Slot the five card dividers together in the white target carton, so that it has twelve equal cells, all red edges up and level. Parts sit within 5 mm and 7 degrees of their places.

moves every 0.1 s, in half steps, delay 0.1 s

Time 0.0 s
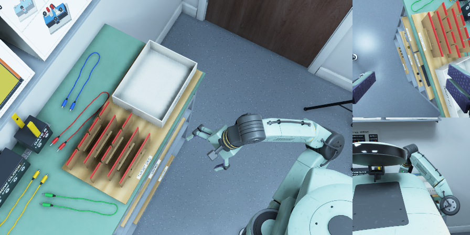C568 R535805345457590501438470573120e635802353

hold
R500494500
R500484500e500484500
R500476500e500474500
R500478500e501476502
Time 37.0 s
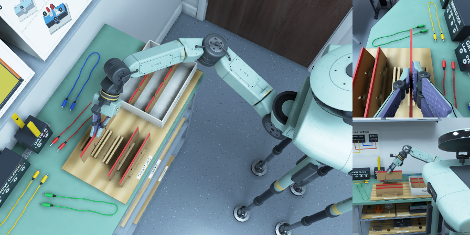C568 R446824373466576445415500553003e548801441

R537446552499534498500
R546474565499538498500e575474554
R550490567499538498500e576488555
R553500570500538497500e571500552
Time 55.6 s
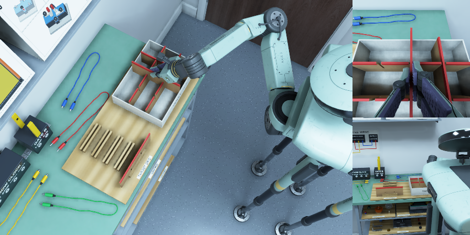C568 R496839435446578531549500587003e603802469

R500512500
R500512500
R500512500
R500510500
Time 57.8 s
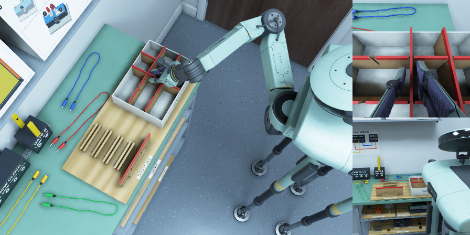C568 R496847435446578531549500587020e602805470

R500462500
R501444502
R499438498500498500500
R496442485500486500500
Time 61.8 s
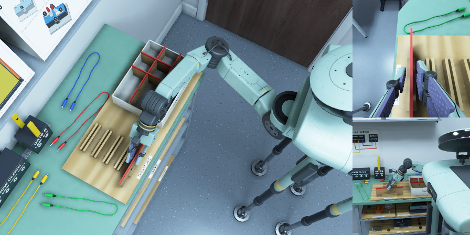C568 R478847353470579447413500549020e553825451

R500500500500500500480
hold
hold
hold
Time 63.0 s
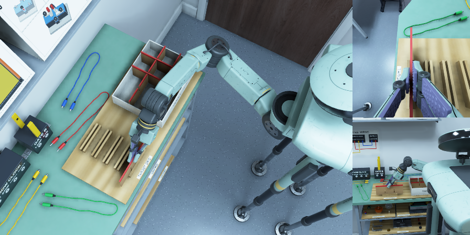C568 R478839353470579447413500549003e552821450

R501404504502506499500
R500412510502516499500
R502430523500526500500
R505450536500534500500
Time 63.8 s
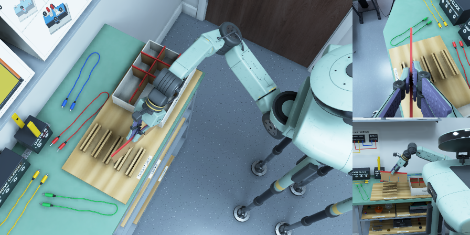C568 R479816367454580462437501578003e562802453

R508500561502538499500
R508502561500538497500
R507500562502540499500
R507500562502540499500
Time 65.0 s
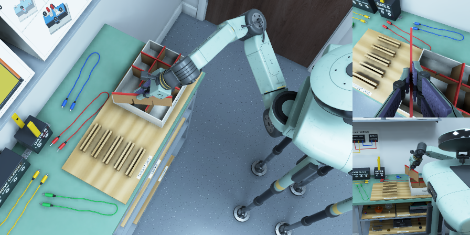C568 R484816405443581509516501599003e581793460

R510508563502538499500e504510505
R508512557500538497500e506496501
R509518548502536499500
R506524538502528499500
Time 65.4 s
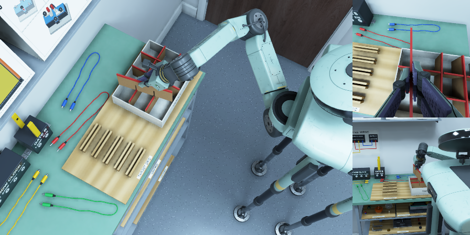C568 R486819417448582524541500591003e582794461

R504526522500518500500
R503526510
R502518503
hold
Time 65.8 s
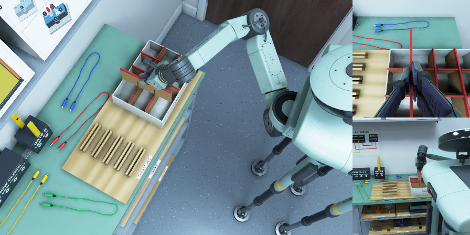C568 R487824420450582528549500587003e583795462

hold
hold
R499502498500502500500
R497506500
R498510501
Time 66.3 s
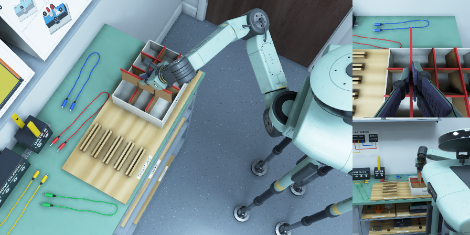C568 R487825420450582528549500587003e583795462

R500512500
R500512500
R500512500
R500512500
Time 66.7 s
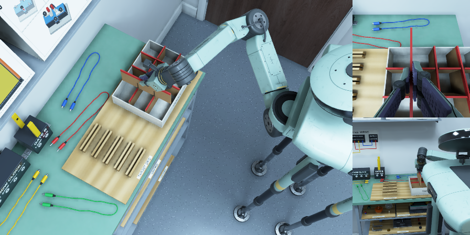C568 R486827420450582528549500587003e583796462

R500512500
R500512500
R500512500
R500512500
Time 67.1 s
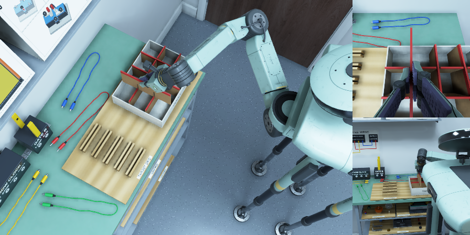C568 R486830420450582528549500587003e583797462

R498512501
R498512501
R498512501
R500512500
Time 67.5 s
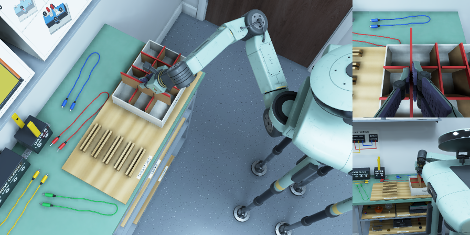C568 R486832420450582528549500587003e583798463

R502512499501500502500
R503510498502500503500
R505510496504500505500
R504510499504500505500
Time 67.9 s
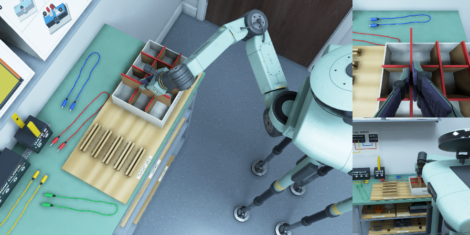C568 R487834420448580529549500587003e584799463

R503510500
R502512499
R500512500
R500512500
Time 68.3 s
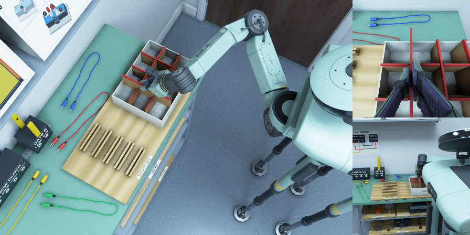C568 R487837420447579530549500587003e584800464

R500512500
R500512500
R500512500
R500512500
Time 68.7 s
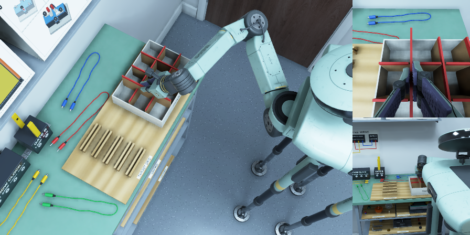C568 R487839420447579530549500587003e584801464

R500512500
R500512500
R500512500
R500512500
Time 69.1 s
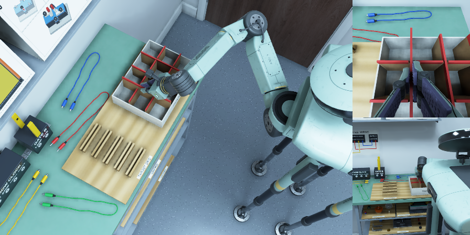C568 R487842420447580530549500587003e584802464

R500512500
R500512500
R500512500
R500512500
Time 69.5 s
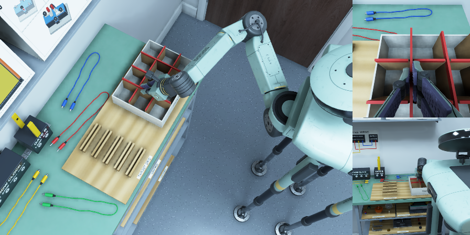C568 R487844420447579530549500587003e584803465

R500512500
R500510500
hold
hold
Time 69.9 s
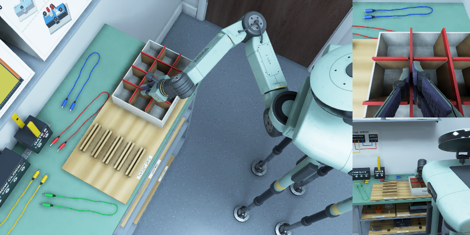C568 R487846420447579530549500587003e584804465

R500502500500500500514
hold
hold
hold
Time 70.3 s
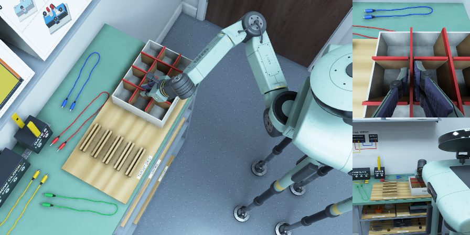C568 R487846420447579530549500587019e584804465

R500498500
R500488500
R500472500
R503450498
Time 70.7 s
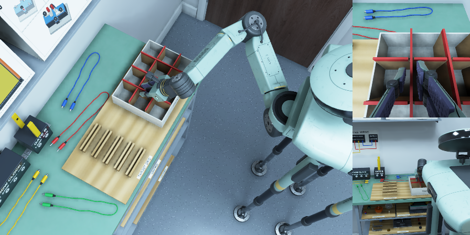C568 R487844420447579530549500587020e584803465

R508430497
R516420491
R525418486
R528426484
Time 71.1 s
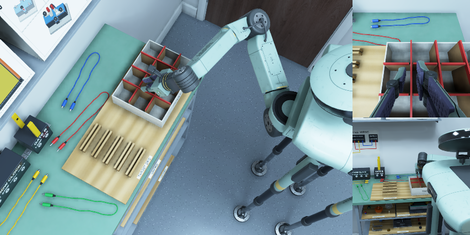C568 R490828418447579530549500587020e586795463

R526438485
R519454488
R514468492
R506484495
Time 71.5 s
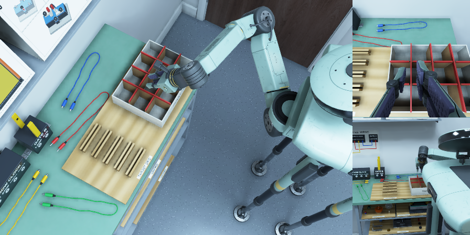C568 R495818416447579530549500587020e588790461

R503494498
hold
R500500500
hold
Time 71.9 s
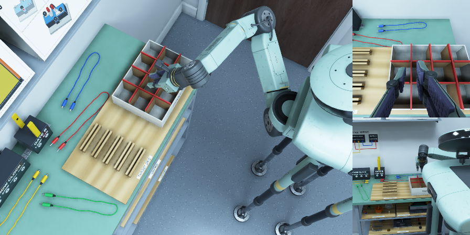C568 R495817415447579530549500587020e588790461

hold
hold
hold
hold
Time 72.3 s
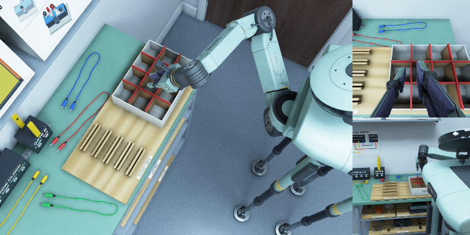C568 R495817415447579530549500587020e588790461

hold
hold
hold
hold
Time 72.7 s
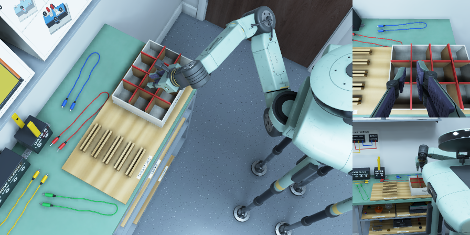C568 R495817415447579530549500587020e588790461

done
